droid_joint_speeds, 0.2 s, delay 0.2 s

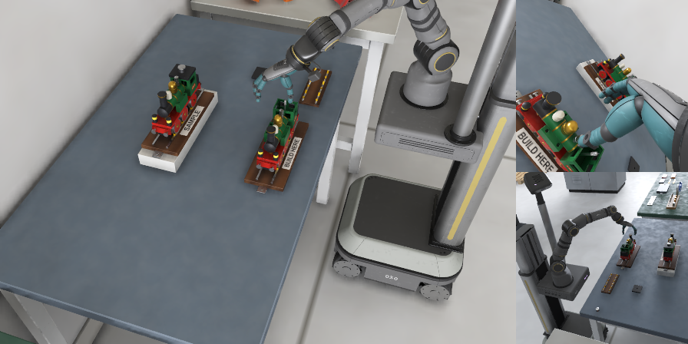R joints -33 24 26 75 -42 59 58, 437 386 202, 1 2 -100, 98 19 2, 69, tips 12 -2 105, 20 80 106, 6 80 106. Torso joints 464. Base. Camera 143 1389 1061, 22 -64 -74, -95 -31 -1

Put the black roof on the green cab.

[0.00, -0.04, -0.22, 0.17, -0.11, 0.13, 0.58, 0.14, 0.000, 0.000, 0.000, 0.000, 0.000, 0.000, 0.000, 0.000, 0.000, 0.000, 0.000, 0.000, 0.00]
